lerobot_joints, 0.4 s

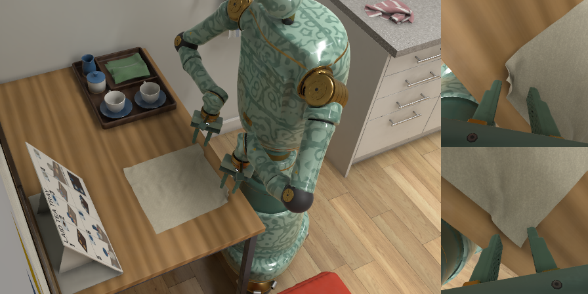R joints 37 38 -91 126 51 -106 -114, 265 -125 804, 25 0 -97, 81 -55 21, 35. L joints 44 37 -96 125 52 -104 -8, 273 117 805, 27 0 -96, 68 -71 19, 35. Torso joints 383. Base. Camera 939 1129 2301, -36 -58 -73, -88 46 6
{"right_j1.pos": 37.4, "right_j2.pos": 38.2, "right_j3.pos": -90.5, "right_j4.pos": 125.8, "right_j5.pos": 51.1, "right_j6.pos": -106.1, "right_j7.pos": -113.6, "right_grip.pos": 32, "left_j1.pos": 43.6, "left_j2.pos": 36.5, "left_j3.pos": -96.4, "left_j4.pos": 124.7, "left_j5.pos": 51.9, "left_j6.pos": -104.2, "left_j7.pos": -7.9, "left_grip.pos": 32, "t1.pos": 383.4, "forward.pos": 0.0, "left.pos": 0.0, "turn_left.pos": 0.0}

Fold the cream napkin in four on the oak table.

{"right_j1.pos": 42.8, "right_j2.pos": 35.2, "right_j3.pos": -83.1, "right_j4.pos": 128.9, "right_j5.pos": 69.0, "right_j6.pos": -120.1, "right_j7.pos": -101.2, "right_grip.pos": 45, "left_j1.pos": 48.4, "left_j2.pos": 39.9, "left_j3.pos": -87.4, "left_j4.pos": 130.2, "left_j5.pos": 69.3, "left_j6.pos": -112.9, "left_j7.pos": 3.2, "left_grip.pos": 46, "t1.pos": 383.4, "forward.pos": 0.0, "left.pos": 0.0, "turn_left.pos": 0.0}
